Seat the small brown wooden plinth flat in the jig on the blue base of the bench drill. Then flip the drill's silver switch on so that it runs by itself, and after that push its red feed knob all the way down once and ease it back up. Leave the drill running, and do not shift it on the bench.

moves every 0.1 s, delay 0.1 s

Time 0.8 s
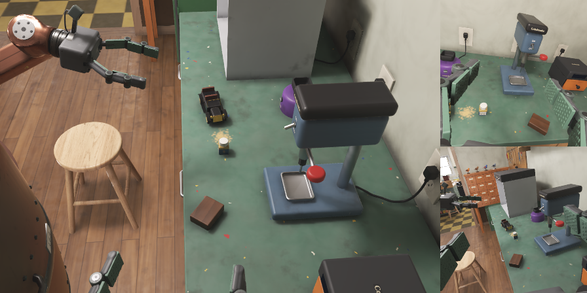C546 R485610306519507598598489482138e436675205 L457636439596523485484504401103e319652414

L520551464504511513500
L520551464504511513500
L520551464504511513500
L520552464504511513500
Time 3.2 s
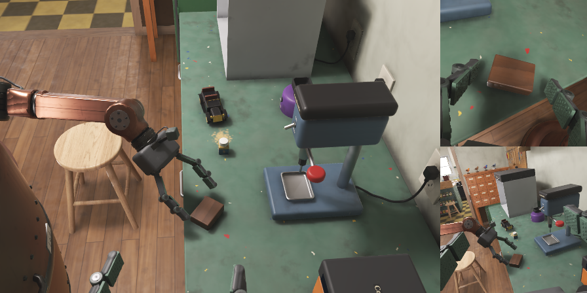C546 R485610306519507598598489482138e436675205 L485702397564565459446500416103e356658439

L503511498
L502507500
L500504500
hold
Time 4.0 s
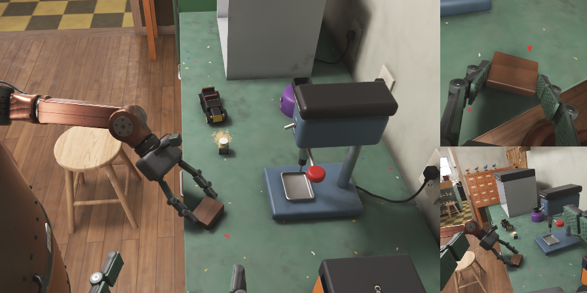C546 R485610306519507598598489482138e436675205 L486705397564565459446500416074e358661438

L503462501500498500500
L508454502500496500500
L521459506500491500500
L534470510500485500500
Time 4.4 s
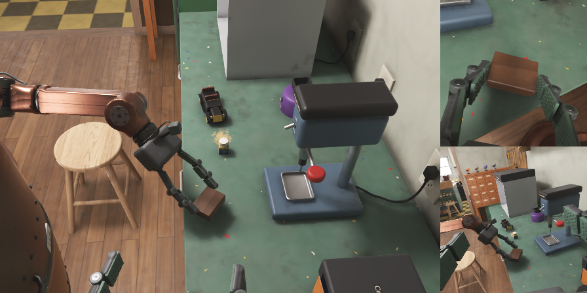C546 R485610306519507598598489482138e436675205 L487694397565565461449500414074e359657442

L544485513500480500500
L548494514500477499500e539528487
L549499514500477499500e541532480
L548500515500477499500
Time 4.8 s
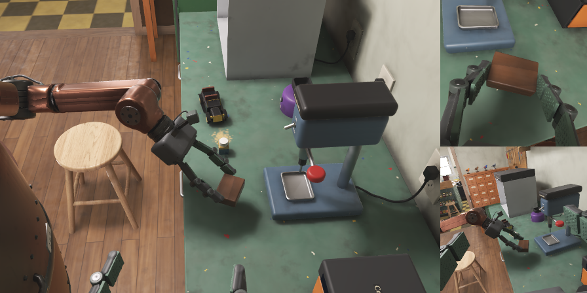C546 R485610306519507598598489482138e436675205 L503689402573565478471500404074e373664441

L548501515500477500500
L547501515500477500500
L544501513500479500500
L537500511501482500500
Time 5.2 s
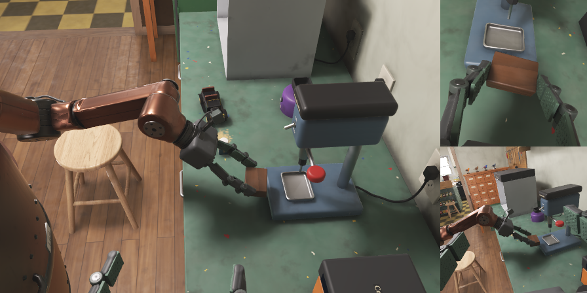C546 R485610306519507598598489482138e436675205 L517689407576564495494500400074e384671435

L524500507501488500500
hold
hold
hold
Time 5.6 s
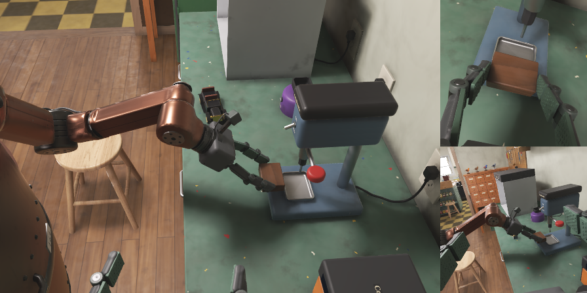C546 R485610306519507598598489482138e436675205 L525689409576565506507500400074e395675429

L500500499
hold
hold
L508502500
L517505501500499500500
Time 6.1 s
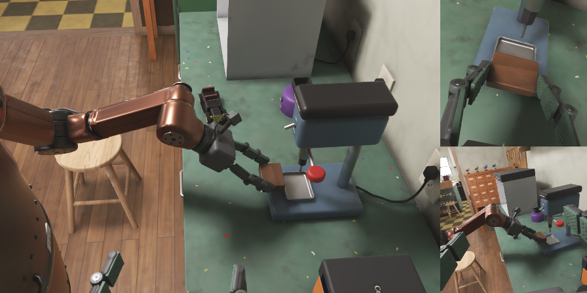C546 R485610306519507598598489482138e436675205 L525689409576565506507501400074e396676429

L528507501
L533508501
L532507502500499499500
L528506501
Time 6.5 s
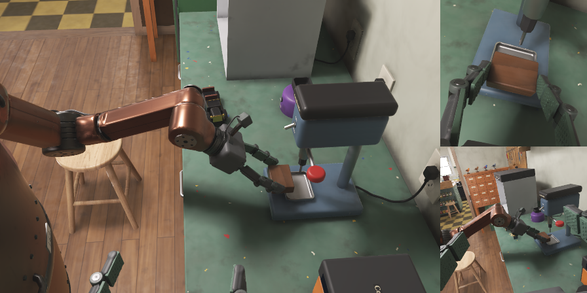C546 R485610306519507598598489482138e436675205 L532691409576565506508500400074e402676427

L523504501
L519503501
L513505501
L506509501
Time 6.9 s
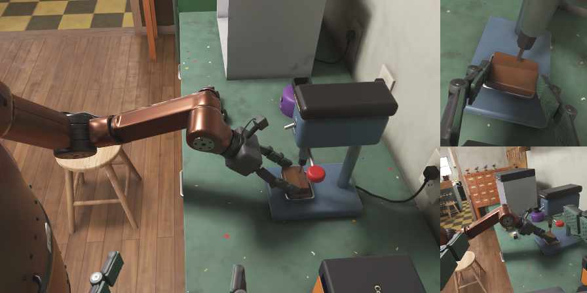C546 R485610306519507598598489482138e436675205 L542693410576564507509500400074e410676425

L501511500
L499511500
hold
L500504500
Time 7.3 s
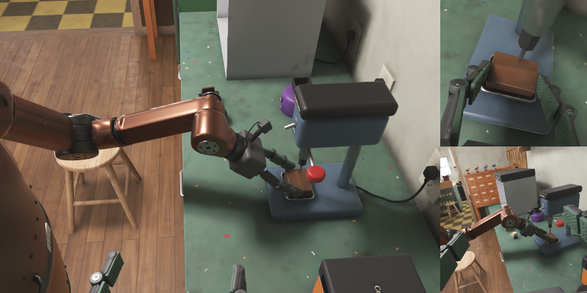C546 R485610306519507598598489482138e436675205 L543696410577564507509500400074e409676425

hold
hold
L500502500500500500517
hold
L500501500
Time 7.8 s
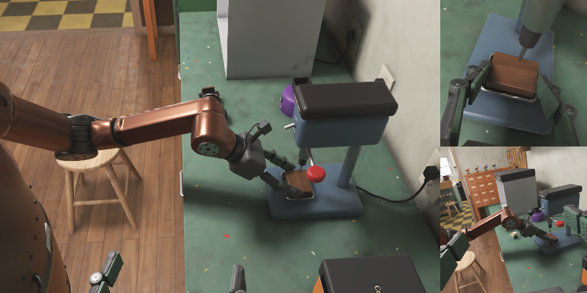C546 R485610306519507598598489482138e436675205 L543697410577564507509500400077e409676424

hold
hold
hold
L499498500
L493493500
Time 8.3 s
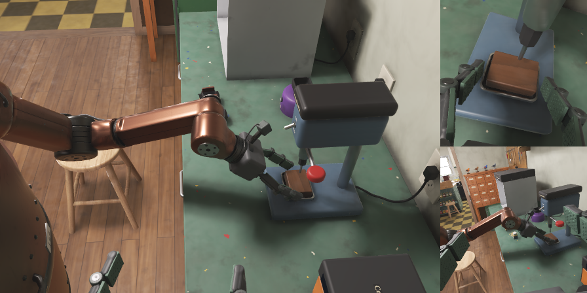C546 R485610306519507598598489482138e436675205 L543697410577564507509500400091e409676424

L485484499
L476472498
L470461498500500500460
L467453498500500500460
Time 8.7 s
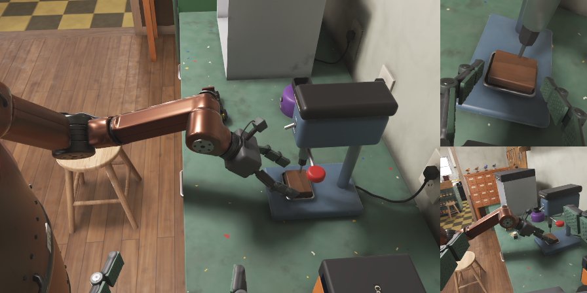C546 R485610306519507598598489482138e436675205 L538692410577564507509500400091e405675427

L468447498500500499460
L472443498500501498460e496490515
L475442498500501497460
L480449499500501497460
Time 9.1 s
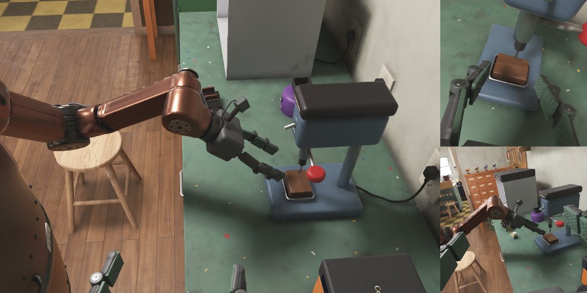C546 R485610306519507598598489482138e436675205 L529677409578563507509500400068e403673431

L485458499500500497460
L491474499500500498460
L496487499500500499460
L499496500
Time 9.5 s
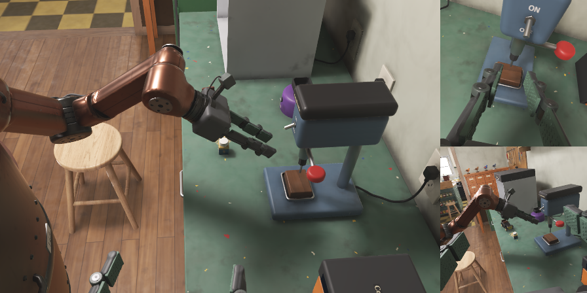C546 R485610306519507598598489482138e436675205 L523662408580560506508500400028e403670435

hold
hold
hold
L508495500
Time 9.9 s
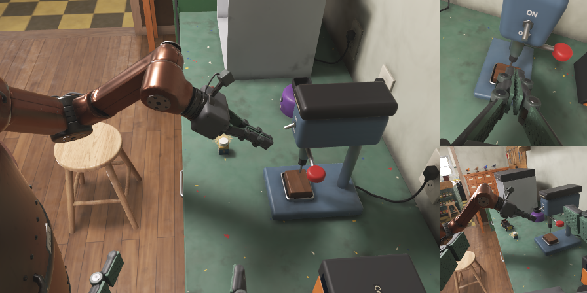C546 R485610306519507598598489482138e436675205 L522661409580560506508500400000e403670435

L515491501
L521487501
L520486502
L514485501
